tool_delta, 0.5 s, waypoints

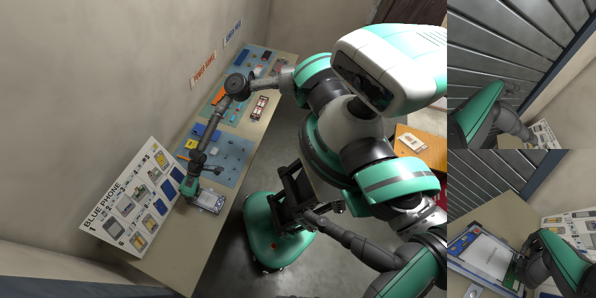R -157 967 365, -2 100 -7, -41 -7 -91, 2, tips 18 34 107, 19 57 108, 6 45 64, -10 42 58, -22 41 52. L 94 314 38, -81 40 42, 47 3 88, 96, tips 15 12 123, 21 -106 124, 4 -106 125, -13 -107 122, -28 -104 102. Base. Camera 1000, -2 83 55, 100 2 0

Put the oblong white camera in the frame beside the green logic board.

R499502508502500502499t500503498i500496498m500500500r500500500l500500500 L500500500 B500500500
